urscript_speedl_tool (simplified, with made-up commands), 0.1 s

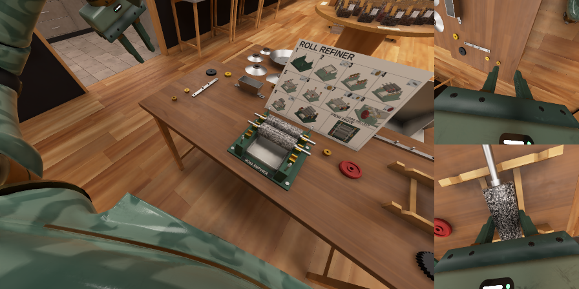R 677 426 106, 0 100 0, 78 0 -63, 50. L -196 173 426, 14 93 33, -60 34 -72, 34. Base. Camera 1318, 0 82 58, 100 0 0

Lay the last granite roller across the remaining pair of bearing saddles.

right: speedl(in_tool([-0.037, -0.103, -0.072, -0.13, -0.04, -0.28]), a=5)
right: rq_move(164)
left: speedl(in_tool([0.000, 0.000, 0.000, 0.00, 0.00, 0.00]), a=5)
left: rq_move(177)
set_base([0.000, 0.000, 0.00])
